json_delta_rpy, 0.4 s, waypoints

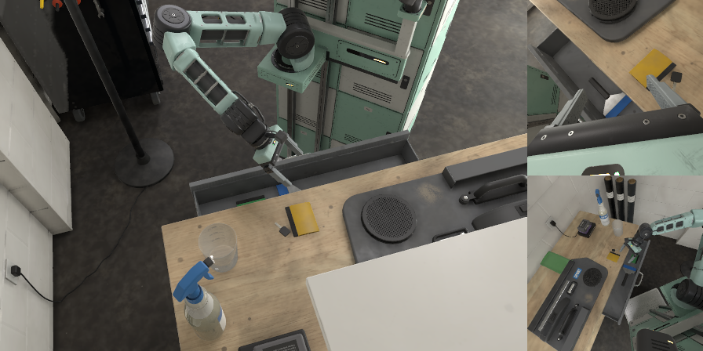R 600 81 1012, -13 65 -75, 98 19 0, 102. Camera 1243 406 2066, -46 -30 -84, -50 87 -4

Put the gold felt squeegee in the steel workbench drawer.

{"arm": {"position": {"x": 0.5, "y": 43.0, "z": 0.3}, "rotation": {"roll": -1.8, "pitch": -0.3, "yaw": -22.4}}}
